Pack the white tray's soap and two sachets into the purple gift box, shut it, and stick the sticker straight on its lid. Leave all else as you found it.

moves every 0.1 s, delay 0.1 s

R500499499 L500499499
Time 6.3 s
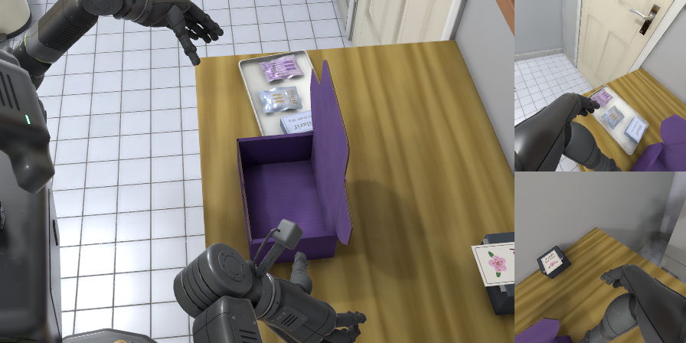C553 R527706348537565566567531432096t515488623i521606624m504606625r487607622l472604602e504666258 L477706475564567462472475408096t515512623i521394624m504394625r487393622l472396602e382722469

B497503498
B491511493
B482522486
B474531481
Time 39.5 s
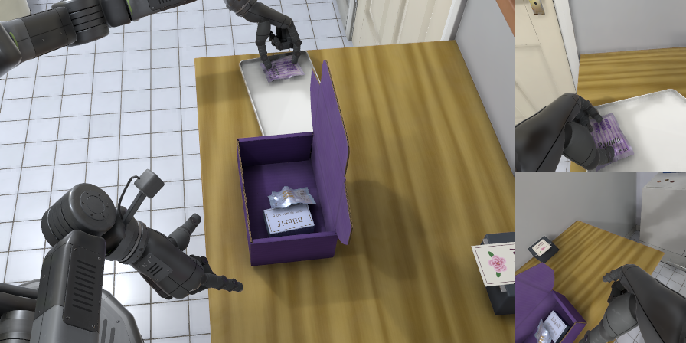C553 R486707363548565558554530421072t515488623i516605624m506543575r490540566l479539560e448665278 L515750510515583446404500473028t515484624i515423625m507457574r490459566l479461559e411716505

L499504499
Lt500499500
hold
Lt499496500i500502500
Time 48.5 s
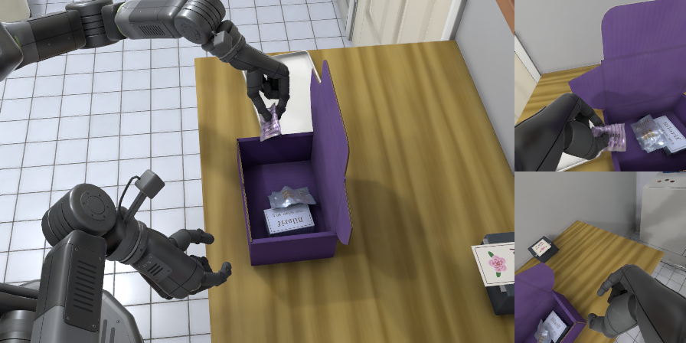C553 R486707363548565558554531421019t515523624i515570625m506543575r490540566l479539560e448665278 L509724444512588453403500475000t515463623i516446625m507456566r490458559l478459553e419716500

Rt500502500i500498500m500500499r500501500l500501500 L507507452502500500500
Rt501509498i501491498m500500498r500500498l500500499 L508515462
Rt499496501i499505501m500500501r500500501l500500501 L509527475501500501500e509511483
Rt499497501i499504501 L509535485e501513489
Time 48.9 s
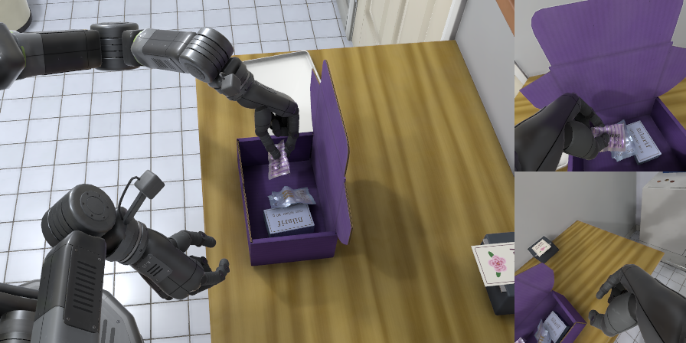C553 R486707363548565558554531421011t516528624i516565625m506543573r490541565l479540559e448665278 L512726427512589456403501474000t515463623i516446625m507456566r490458559l478459553e431720488

L506535493e496513494
L503529496
L501522499
L500516499
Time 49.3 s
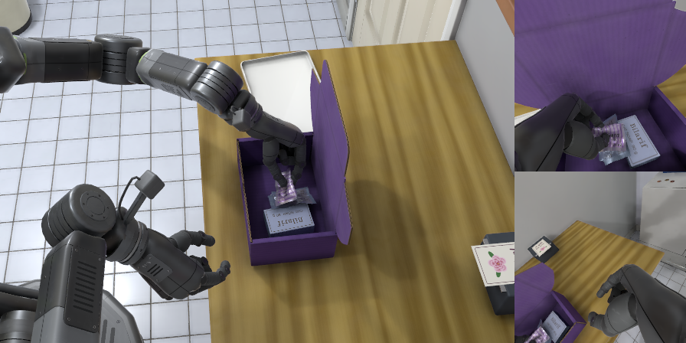C553 R486707363548565559554531422015t515526625i515568626m506543574r490540566l478540560e448666278 L516741421511589456403500474000t515463623i516446625m507456566r490458559l478459553e430725485

L499509500t500503500i500497500m500500502r500500501l501501501
Lt500513501i499486501r500500502l501501504
Lt500519501i499479501m499500507r500503504l500500504
Lt500518501i499481501r500502504l500500503
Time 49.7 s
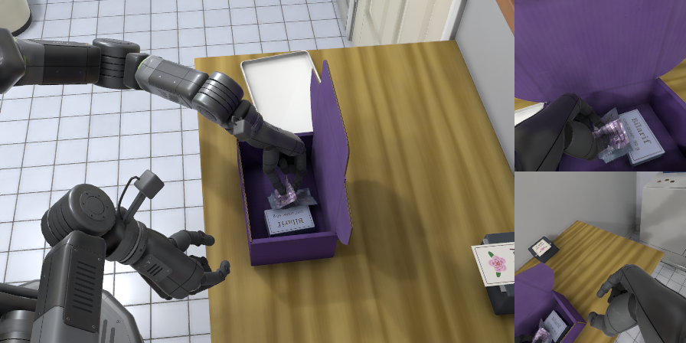C553 R486706363548565559554531422015t515525625i515568626m506543574r490540566l478540560e448665278 L516746421512589456403500474002t515466624i516442625m507456568r490459560l479460555e429727485

Lt500510500m500500505l500500502
Lm500500502r500500502
hold
Lr500499501l500501501
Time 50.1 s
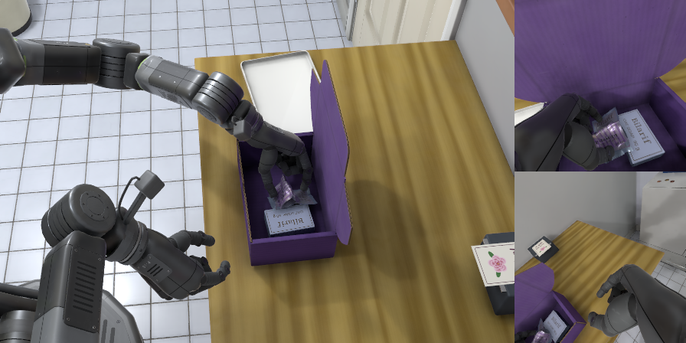C553 R486707363548565559554531422015t515525625i515568626m506543574r490540566l478540560e448666278 L516746421512589456403500474028t515483624i515423626m506457574r490461564l479460558e429727485

Lr500499501
Lr500499501
hold
hold
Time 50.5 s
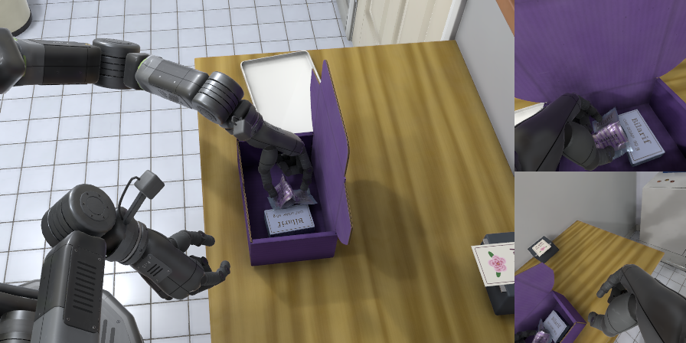C553 R486707363548565559554531422015t515525625i515568626m506543574r490540566l478540560e448666278 L516746421512589456403500474028t515483624i515423626m506457574r490460566l478461559e429727485

hold
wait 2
R498498500
hold
hold
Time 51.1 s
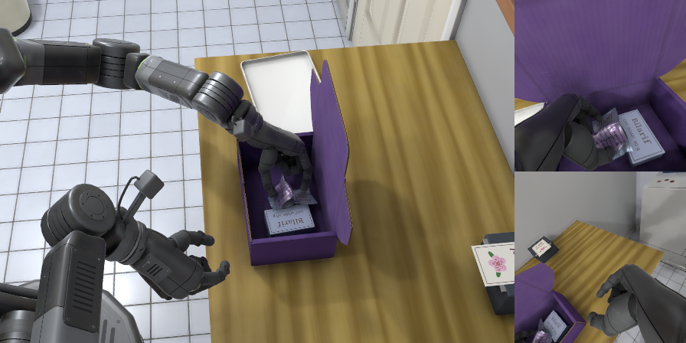C553 R486706363548565559554531422015t515525625i515568626m506543574r490540566l478540560e448665278 L516746421512589456403500474028t515483624i515423626m506457574r490460566l478461559e429727485

hold
hold
hold
hold
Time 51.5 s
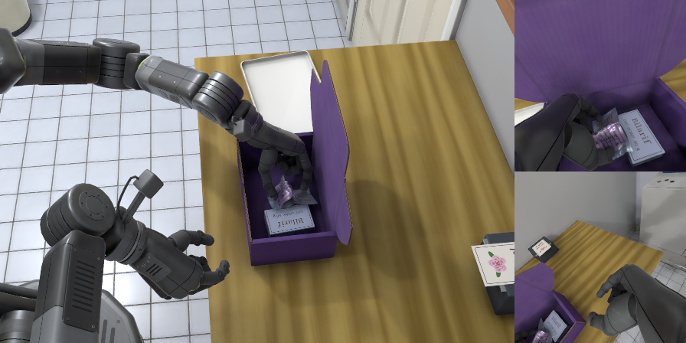C553 R486706363548565559554531422015t515525625i515568626m506543574r490540566l478540560e448665278 L516746421512589456403500474028t515483624i515423626m506457574r490460566l478461559e429727485

hold
R495494509506499505500 L499496499
R490489519513498510500 L499494499
R488486525516498513500 L500493500
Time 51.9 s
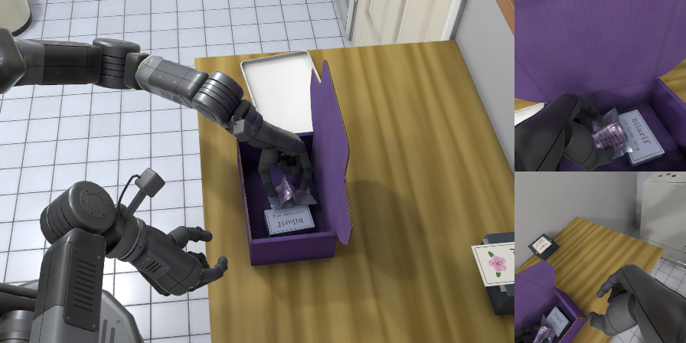C553 R485705365545564562553537424015t515525625i515568626m506543574r490540566l478540560e448665278 L516745420512589456403500474028t515483624i515423626m506457574r490460566l478461559e429727485

R488486525516498513500 L499494500
R488487524516498513500 L499494500
R488487524516497513500 L499493500
R488487524516497513500 L499493500
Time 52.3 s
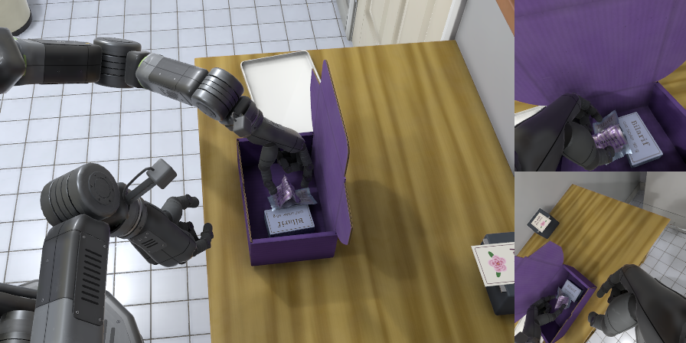C553 R480700376532555577545563437015t515525625i515568626m506543574r490540566l478540560e449666280 L516743421512589456403500474028t515483624i515423626m506457574r490460566l478461559e429726485

R488487525516498513500 L499493500
R487488525516498513500e504506503 L499493500
R487488524517498512500 L500493500t500497500i500504499
R488488524517498512500 L499492500t500495500i500506499
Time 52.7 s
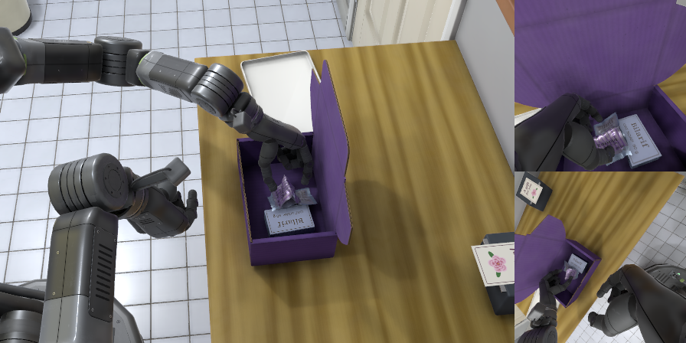C553 R474694387520541589533583455015t515525625i515568626m506543574r490540566l478540560e450669281 L516741421512589456403500474028t515483624i515423626m506457574r490460566l478461559e430725485

R488488525516497513500 L499491500499500499500i500506500
R487488525516497513500 L499490501t500496500i500504500
R488488524516498513500 L499490502499500500500t500496500i500504500
R489487522516498513500 L499489502498499500500
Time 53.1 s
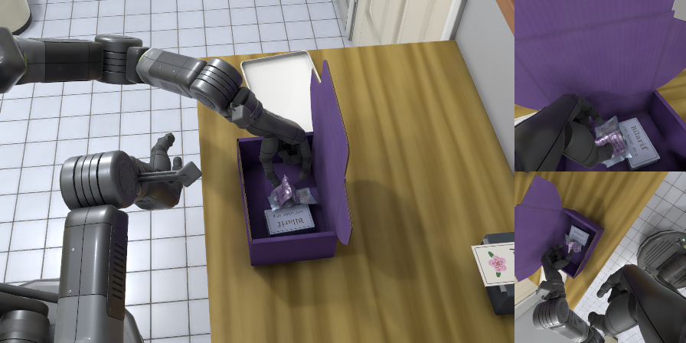C553 R469689398511522597517596476015t515525625i515568626m506543574r490540566l478540560e453673284 L516737421512588455403500474020t515478624i515429625m506457574r490460566l478461559e431725485

R491485520516498513500 L499488502t500499500
R493484517516499513500 L499488502498500499500t500496499i500505499m500500498r500500498l501500498
R495482515516499513500 L498488502t499500500i499500500m500499500r500500501l501500500
R498481512515499513500 L498489502499500499500t500496499i500504499m500500499r500500499l500500499
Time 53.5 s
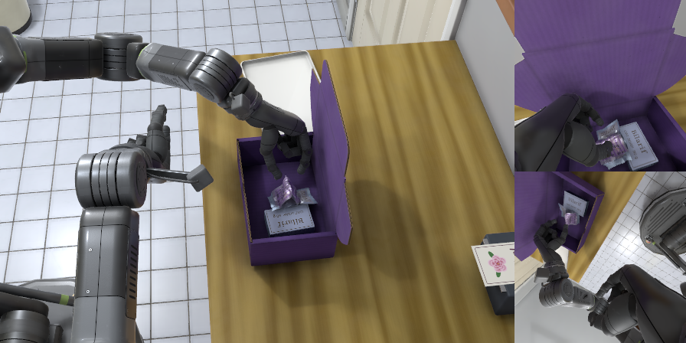C553 R466682406507502600498600498015t515525625i515568626m506543574r490540566l478540560e455680287 L516733422513587453403500474015t515475624i516433625m506457573r490460565l479461558e431723486

R500479509515500514500 L499489503499499499500t500500501i500498501m500500501r500500501l500500501
R502477506515501514500 L499490504498499500500t500498500i500502500
R503476503515500514500 L499491504t500497499i500504499m500500498r500499498l500500498
R506474501515500515500 L498491504499500499500t500501500i500499500m500500501r500500501l500500501
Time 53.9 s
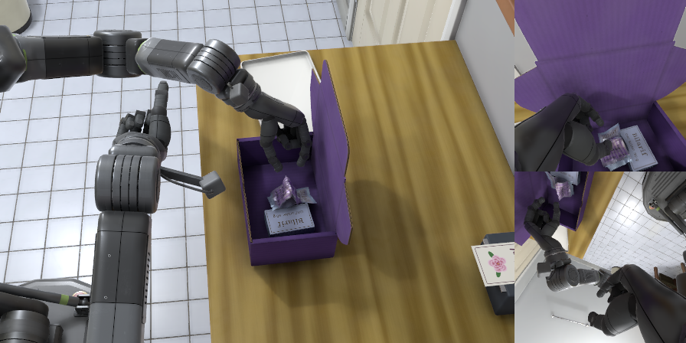C553 R467673410509482598479596519015t515525625i515568626m506543574r490540566l478540560e456686288 L516729423514586451404500473013t515473624i515433625m506457573r490460566l479461559e431722487

R507473500515501515500 L498491505499500499500r500500501
R508473499514501514500 L499492506
R507472498515501514500 L499492507498500500500
R507472499515501515500 L498492507
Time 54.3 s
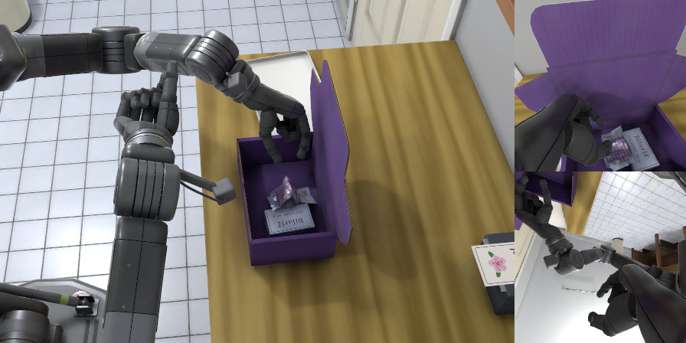C553 R470661410516465592460583538015t515525625i515568626m506543574r490540566l478540560e456691290 L516726426515585450404501473015t515474624i516432625m506457574r490460566l478461560e430721488

R507472499515501515500 L498493507499499499500
R508472499514501515500 L498493507499499499500
R508472499514501515500 L499493508
R507472499515501515500 L499493508499500500500
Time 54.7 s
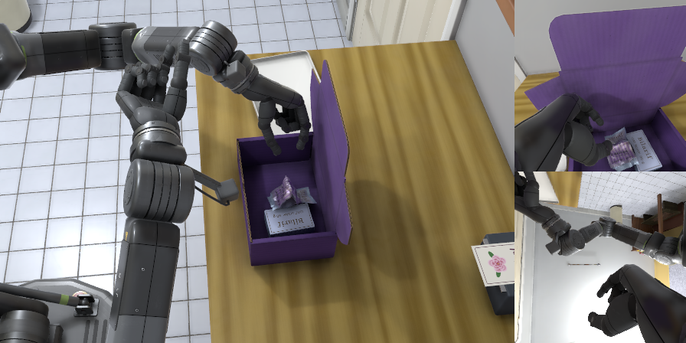C553 R474651409525453585446566552015t515525625i515568626m506543574r490540566l478540560e456696293 L515724428516584448404501472015t515474624i516432625m506457574r490460566l478461560e429720490

R507472499515501514500 L498493508499500500500
R507472499514502514500 L498494508498500500500
R507472499514502515500 L498494508
R507474498514501515500 L498494509499499499500e495495507
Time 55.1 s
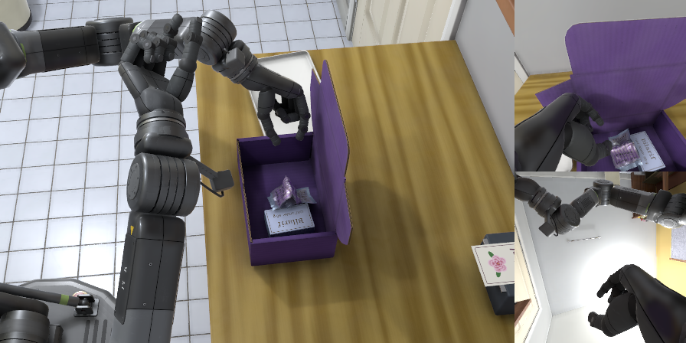C553 R478638409539443572434538565015t515525625i515568626m506543574r490540566l478540560e458698296 L515721432516583446404500472015t515474624i516432625m506457574r490460566l478461560e428719492

R509477496514501515500 L498494509
R511480495514501515500 L498494509499500499500
R513484493514501515500 L499494509499500500500
R514487492514501516500 L499494508499500500500
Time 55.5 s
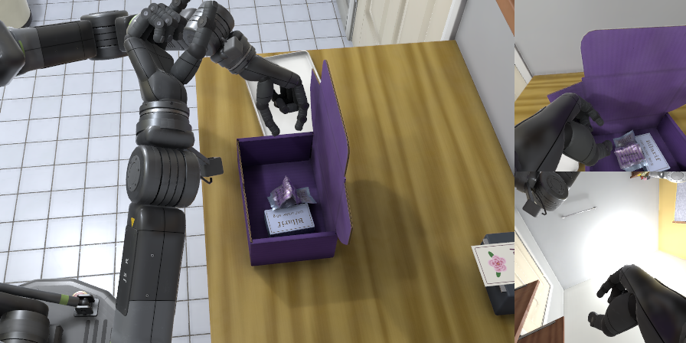C553 R484629407553440560430509571015t515525625i515568626m506543574r490540566l478540560e459697299 L515719436517582446404501471015t515474624i516432625m506457574r490460566l478461560e425718495

R515490490513502516500 L499494508
R517493488512502516500 L498494509499500499500
R519497487512501516500 L498494509
R521501485512501517500 L498494509499499500500
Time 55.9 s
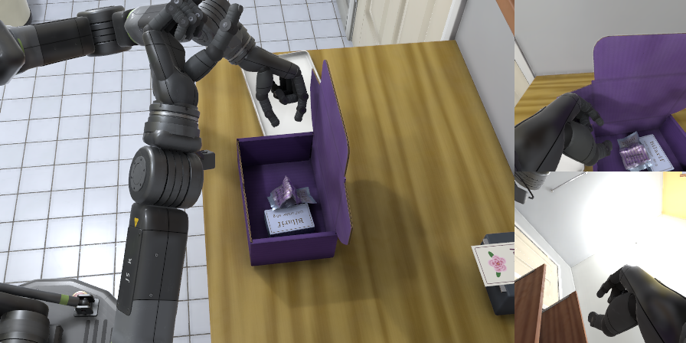C553 R491626403568445548433480571015t515525625i515568626m506543574r490540566l478540560e458697298 L515717440517581444404501471015t515474624i516432625m506457574r490460566l478461560e424717497

R522503484512501517500 L498494509498499500500
R523503483512502516500 L498494509
R523503484512502516500 L498494508
R523503483512501517500 L498494508499500499500
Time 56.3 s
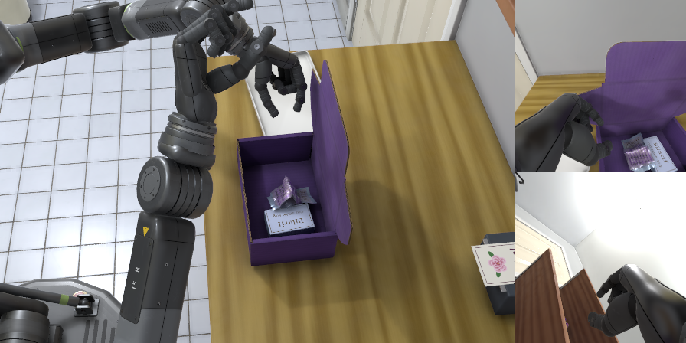C553 R502627397581456539442453566015t515525625i515568626m506543574r490540566l478540560e458700297 L514715444518580443404500470015t515474624i516432625m506457574r490460566l478461560e422716499

R523503483512501517500 L499494509
R523503483512501517500 L498494509499500500500
R523503484512501517500 L498494509499500500500
R523503483511501517500 L498494509
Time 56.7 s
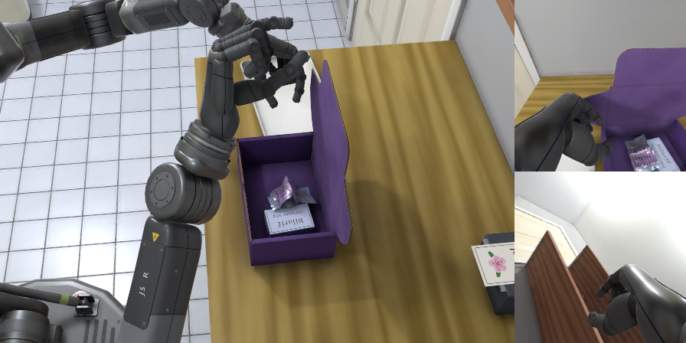C553 R512630390590471532458429557015t515525625i515568626m506543574r490540566l478540560e457701297 L514713448518579442404500470015t515474624i516432625m506457574r490460566l478461560e420715501

R523503483511501517500 L498494509499499500500
R523503483512502517500 L498494509499499499500
R523503483512502517500 L498494509499500499500
R523503483511501517500 L499494508499500500500
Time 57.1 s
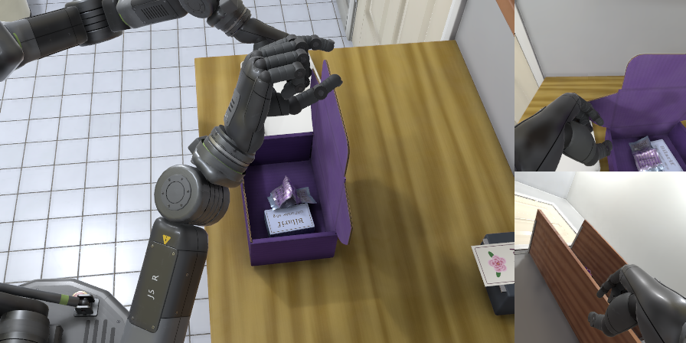C553 R523633383596490527479413544015t515525625i515568626m506543574r490540566l478540560e457700297 L513711452519578441405501470015t515474624i516432625m506457574r490460566l478461560e418713502

R523503483511501517500 L499494508499500500500
R521506484511501517500 L498494508499500499500
R518508486511501517500e501493500 L498494509499499499500
R515511488511501517500e501493499 L498494509499499500500
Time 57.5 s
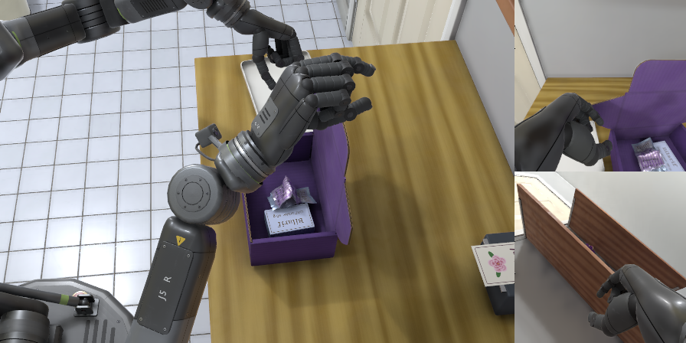C553 R533636377596510526502405530015t515525625i515568626m506543574r490540566l478540560e458697297 L513709456520577440405501470015t515474624i516432625m506457574r490460566l478461560e417712504

R512513489510500518500 L498494509499500500500
R510517491510500518500 L498494509499500500500
R508518493509500518500 L499493509499500499500
R505522495509499518500 L499494508499500499500
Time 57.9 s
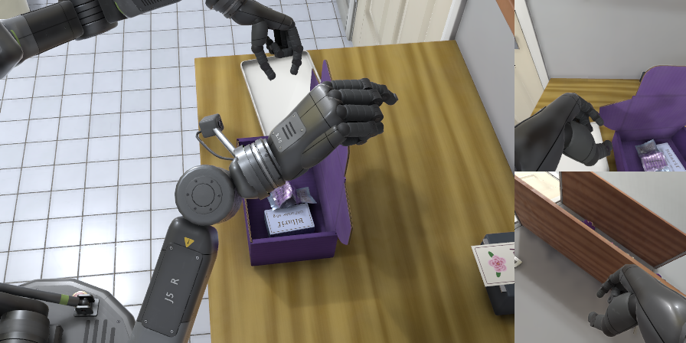C553 R538643374591530528527405516015t515525625i515568626m506543574r490540566l478540560e458695296 L513707460520576438405500469015t515474624i516432625m506457574r490460566l478461560e415711505

R502523496509498518500 L500495507499500500500
R500526496509498519500 L500495506499499500500
R500527497508499519500 L501494505
R499528497508499519500 L502495505499500499500
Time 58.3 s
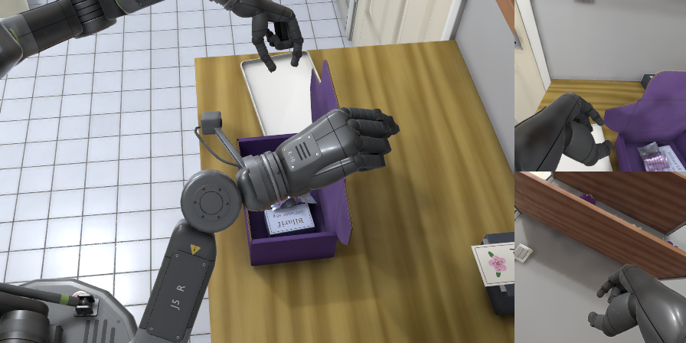C553 R539653373581547535548412506015t515525625i515568626m506543574r490540566l478540560e458696296 L513706463521575437405500469015t515474624i516432625m506457574r490460566l478461560e414711506

R499528498509498519500e498503498 L504495504
R500527498509498518500e498502497 L505495503499500500500
R500527497508498518500 L506495501499499500500
R500529497508498519500 L507497500499499500500
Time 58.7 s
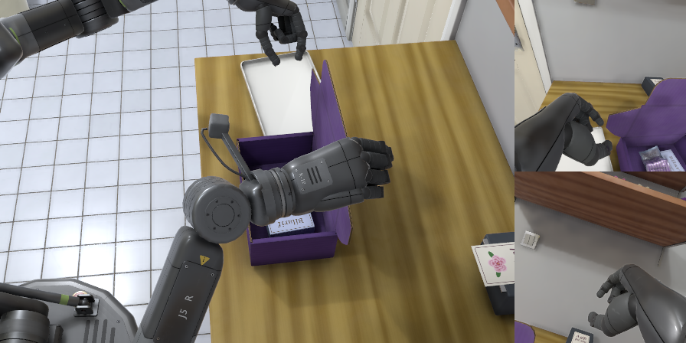C553 R539667373563563544572430497015t515525625i515568626m506543574r490540566l478540560e457698295 L515704465521574436405500468015t515474624i516432625m506457574r490460566l478461560e416710505

R500529497508498519500 L508496500499500499500
R500529498509498519500 L509496500499500499500
R500528498509499519500 L509496498
R501529498508499519500 L509496498499499500500
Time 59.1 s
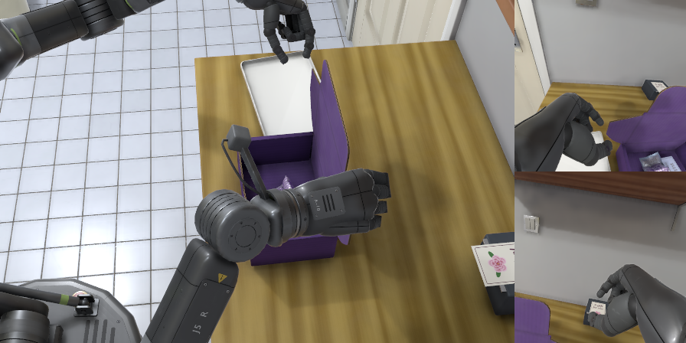C553 R538680372543572554588453492015t515525625i515568626m506543574r490540566l478540560e456701295 L519703466522573435405500468015t515474624i516432625m506457574r490460566l478461560e419710504

R501529498508498519500 L509496498
R500529498509498518500 L509498498499500499500
R500529498509498518500 L509498497499500499500
R500530498508498518500 L509498496498499500500
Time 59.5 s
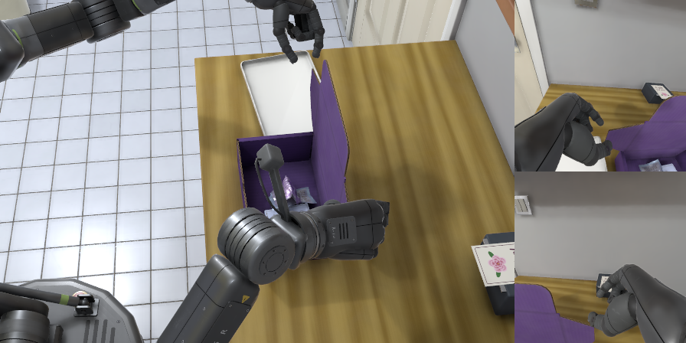C553 R538693372522574564597479490015t515525625i515568626m506543574r490540566l478540560e456704296 L523702465523572434405500468015t515474624i516432625m506457574r490460566l478461560e422710501

R500528498508498517500 L508498495
R500517498505499511500
L501498498500500499500
hold
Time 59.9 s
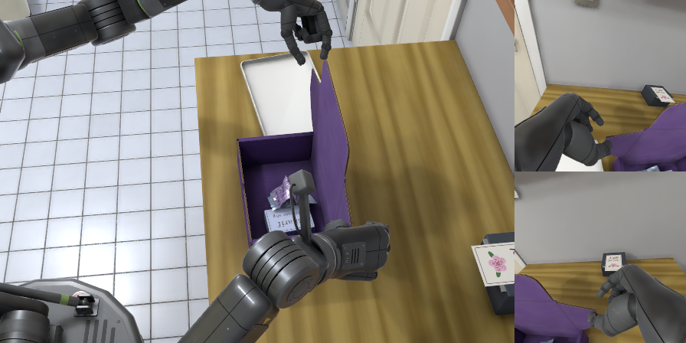C553 R538702372506571571600500492015t515525625i515568626m506543574r490540566l478540560e455707298 L526702464523571433406499467015t515474624i516432625m506457574r490460566l478461560e425710499

R498499499500500500500
hold
R499502501t500506500i500494500 L499501496t500495500i499504500
R499505506 L500505490
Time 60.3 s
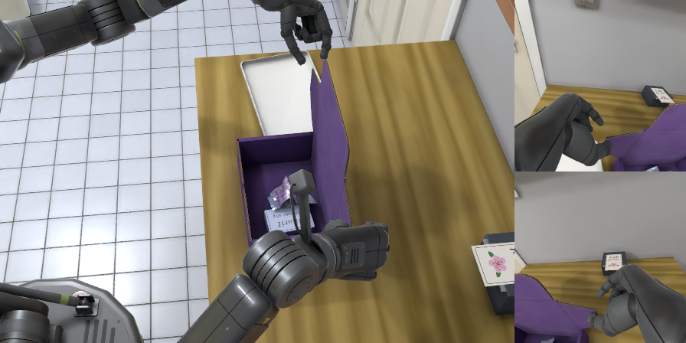C553 R538702372506571571600500492015t515526625i515568626m506543574r490540566l478540560e455707298 L526702464524571433406500467015t515474624i516432625m506457574r490460566l478461560e425710499

R498509512t500503499i500498499e501502505 L500508485i500505500
R497510514t501509498i501493498m500500499r500500499l501500499 L500508484
R497509513t500501500i500499500m499500500r500499500l501500500 L500508485t501490497i502512497m500500498r500500498l501500498
R496509513m499500500 L501509485t500499500i500502500m500499500r499500500l501500500
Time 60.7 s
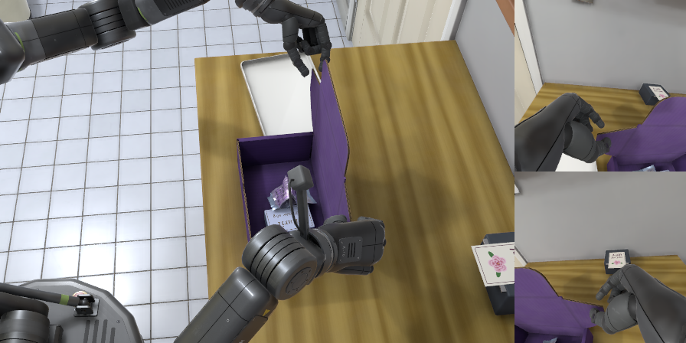C553 R537706377506571571600500492003t515534624i516561624m506543574r490540566l479540559e455708299 L527706459524571433406500467007t515469624i515437625m506457574r490460566l478461560e425712498

R497506510 L501507487t500492498i501509497m500500499r500500499l500500499
R498502505 Lt499504502i499496502m500500501r500500501l500500501
Rm501500500r500501500 Lt500499500i500502500l500500499
Lt500504502i499494502l500500501
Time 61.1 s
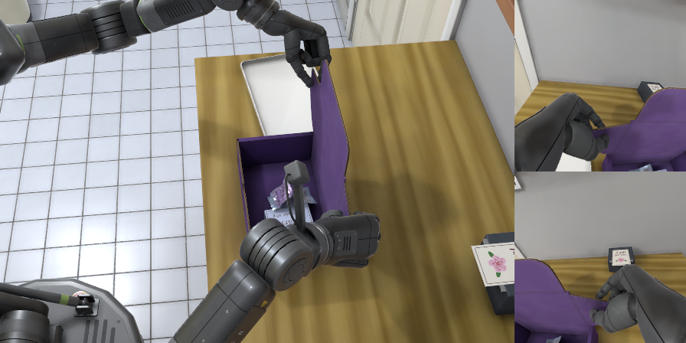C553 R537709381506571570600500492006t515532624i516562625m506543574r490540566l479539560e455710301 L528709455523571433406500467001t515465624i516442625m506457574r490460566l479461559e426714496

Rt500505500i500495500 Lt500497500i500503500
hold
Rt500505500i501495500 Lt500495500i501505500
Rt500505500i501494500 Lt500496500i501504500
Rt500505500 Lt500496500i501504500
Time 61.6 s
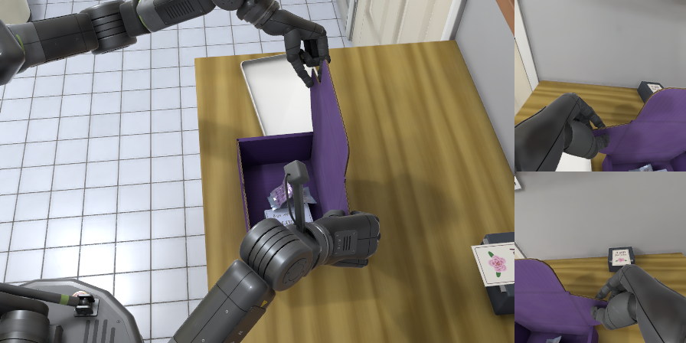C553 R537709381506571570600500492000t515536625i516557626m507543574r490540566l479540560e455710301 L528709455523571433406500467000t515463624i516444625m506457574r490460566l478461560e426714497

Rt500505500i501494500 Lt500498500i500505500
Rt500505498i501494498 Lt501490497i501510496m500500499r500500499l501500499
Rt502516493i503482492m500500498r500500497l500500498 Lt503479491i504521490m500500497r500500497l501500497
Rt504528487i505474486m500500497 Lt504470485i506528484
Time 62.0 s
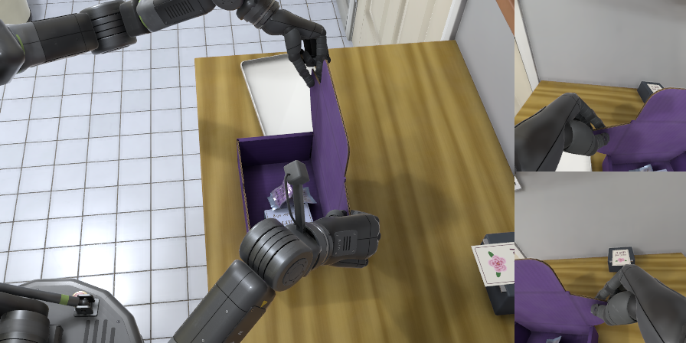C553 R537709381506571571600500492000t515539625i517553626m507543574r490540566l479540560e455710301 L528708455524571433406500467000t515461625i516447626m506457574r490460566l479461560e426714497

Rt504533483i505474484m500500497r500500497l500500497 Li506527485m500500497r500500497l501500497
R496499499500503500500t504536483i505473485m500500497r500500497 L495499498500498500500i506528485m500500497r500500497l501500497
R491500499500508500500i506470484m500500497r500500497l501500498 L490500497500493500500m500500497r500500497
R486501500500511500500t505533485m500500497r500500497l501501498 L486501495500489500500i506528484m500500497r500500497l500500498
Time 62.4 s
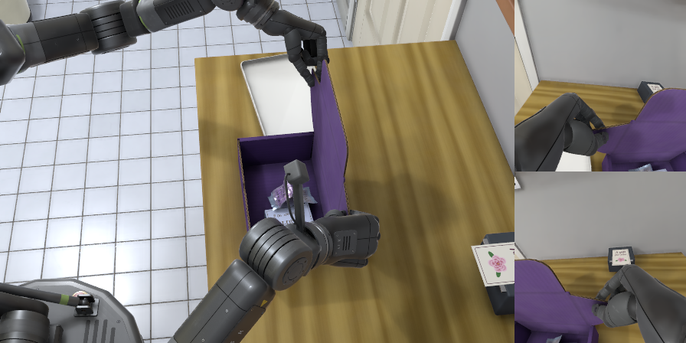C553 R537709381506571570600500491000t515540624i517551625m507544571r490540563l479540557e455711301 L528709455524570433406500467000t515459624i517448625m506456571r490460563l479461557e426714497

R484502502500512500500t505531485i506467482m500500497r500500497l501501498 L485501493500488500500m500500497r500500497l500500498
R485502505500513500500t506531485m500500497l500500498 L487502490500487500500
R486502508500514501500m500500497r500501497l500500498 L489501488500486501500m500500497r500499498l500499498
R486502511500516501500 L489501484500484501500
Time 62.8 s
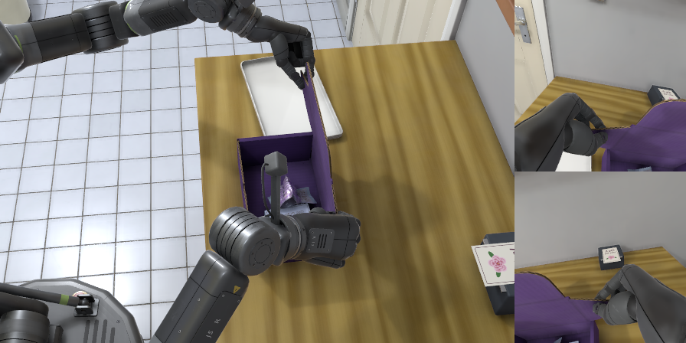C553 R532709381519571568596500473000t513542624i517553626m507544567r490540559l479540554e454714301 L522709454536570439413501450000t513458623i516447625m506456567r490460559l479461553e421716499

R485501515500517500500m500501497l500501498 L490500481500483501500e509505491
R486501518500518500500t511528486r499501499 L491500479500482500500t510476489m500499498r499499499l500499499
R487500520501518500500e508500529 L493499477500482500500
R489499520501518500500t518523489r500501499l500501499 L495499476499482500500t516483492i506530483r499499499l500499499
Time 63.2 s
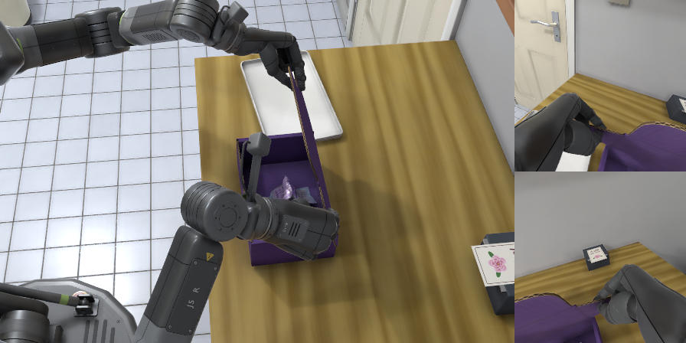C553 R528709383536571561586500449000t505548621i517552626m507545564r490541557l479541552e455716307 L519709450550571450429500430000t506451619i517447625m506456564r490459558l479460552e423718496

R491497521500517500500t515521490i505473485r500501499 L497497476499483500500t514484493i505523487r500499499l500499499
R494497517500513500500t514516493i503488492m500499500 L499496480500487499500t513488495i502510494
R496499510t504483508i495525512m500497503r500500502l501499502 Lt513490496i501503499r500499499
Ri496523511m500496506r500499505l501498504 Li499497502
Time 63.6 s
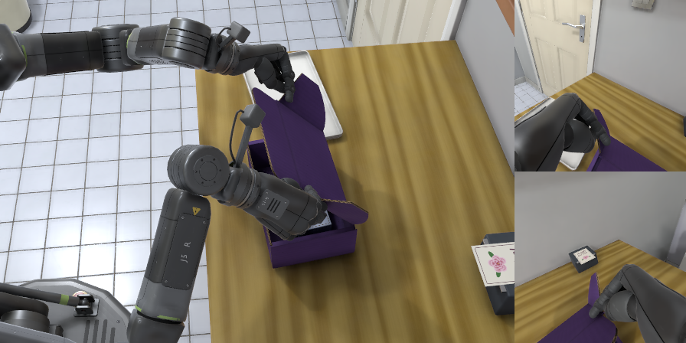C553 R525709389549571551572501430000t511561616i521527614m506547563r490542556l478542551e458715319 L518709444560571463448500415000t509441615i522474611m506453563r490458556l478458551e432720487

Rm500496508r500498507l501498506 L499498495500500500500
Rt508515492i501493495m500497506r500499504l500499503 Li500498501
Ri502492495m500499502r500501499l500500499 Lm500502500
Rm500499500r500500497 Lt505495498
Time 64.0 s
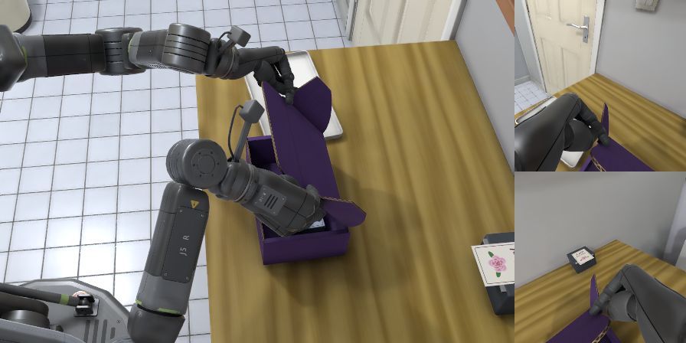C553 R525709389550571550570500429000t509557618i520531616m506545565r490541562l479540556e458714320 L518709444561571464450500413000t512440615i521473612m506453563r490457556l478458551e433721486

Rt506485507i496521510m500498503r500500499l500500499
Rm500497507r500499502l501500502
Rt507486506m500497508r500500504l501499503
Rm500498508r500500504l500499503
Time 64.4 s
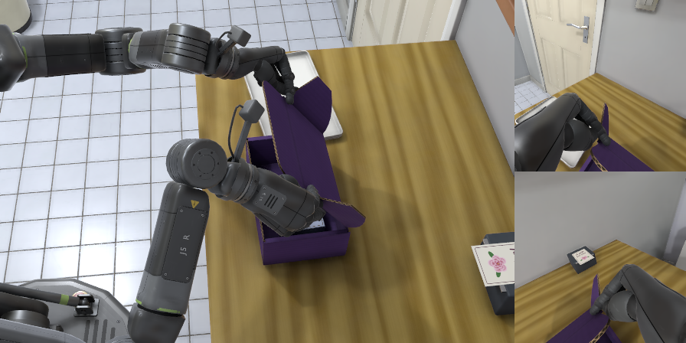C553 R525708389550571550570500429000t507556619i520532618m506546565r490541561l478540555e458714320 L518709444561571464450500413000t512439615i521472612m506452564r490457556l478458551e433720486

Rm500498508r500500503l500500503
Rm500499508l500500502
Rt506488505m500500505r500500501 Lt505495497m500502500
R499500502t505484506i496522509 L500500497t503503501i498490506m500501501r500501502l500501501
